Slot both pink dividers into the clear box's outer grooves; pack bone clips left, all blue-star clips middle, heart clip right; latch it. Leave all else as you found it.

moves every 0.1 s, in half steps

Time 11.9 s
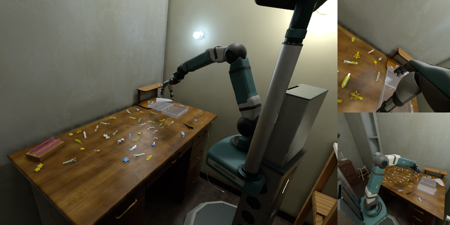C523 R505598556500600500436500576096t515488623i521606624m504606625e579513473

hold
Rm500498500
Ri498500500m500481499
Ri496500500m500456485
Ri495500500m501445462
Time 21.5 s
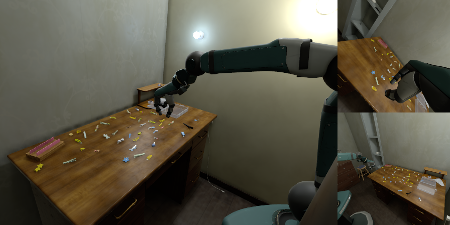C523 R502568414507599510413501548009t515530624i515564625m506544575e594504344

B519501530
R498500501 B526501544
B532502554
R499500498 B539502563
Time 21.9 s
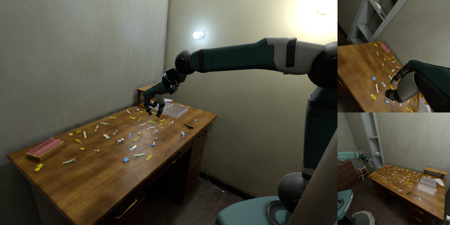C523 R491568412506599511408501539009t515530624i515564625m506544575e590504351

B544503571
B548504577
R499500498 B551504583
B553505584
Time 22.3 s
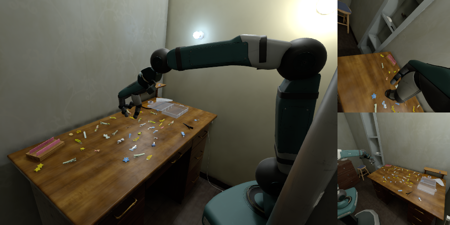C523 R469568404503599512402501519009t515530624i515564625m506544575e578504366

B554505585
B554505584
B553505580
B550504576
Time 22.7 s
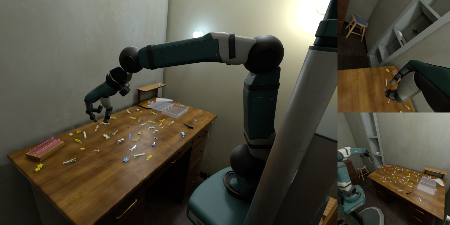C523 R446568390501599512400501495009t515530624i515564625m506544575e562504378

B546504570
B541503562
B535503554
B529502543
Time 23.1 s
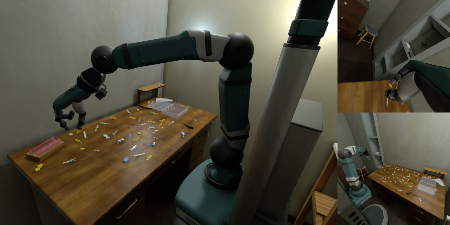C523 R431568375498599512403501476009t515530624i515564625m506544575e547504386

R503500500 B522502533
R501500502 B515501521
B507501511
R501498502
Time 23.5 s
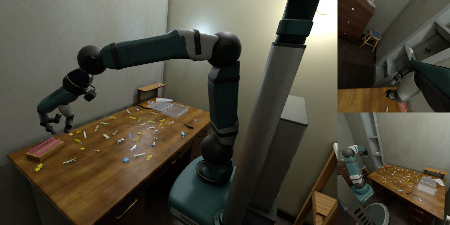C523 R426568370497599512405501470009t515530624i515564625m506544575e541504388

hold
hold
hold
hold
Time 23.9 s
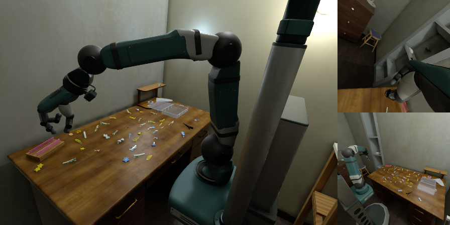C523 R426568370497599512405501470009t515530624i515564625m506544575e541504388

hold
hold
R486510514498506501500 B500500500
R471520530497512500500
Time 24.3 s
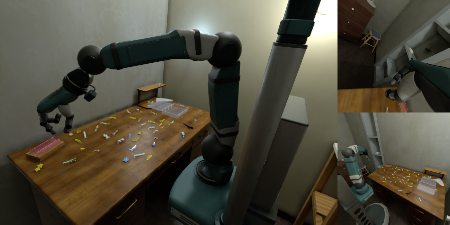C523 R425569370497599512404501471009t515530624i515564625m506544575e540504388

R451534550496518501500
R438542560493522501500
R432546568493524501500
R432546571494524502500
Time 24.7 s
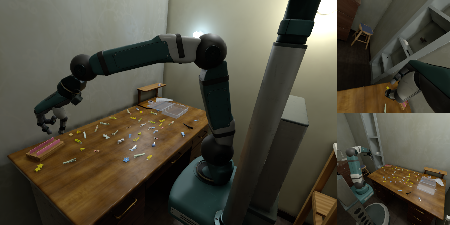C523 R414577381499600508401500485009t515530624i515564625m506544575e529506388

R432546574494524502500
R432546574493522504500
R430546572493522504500
R432546571493522504500
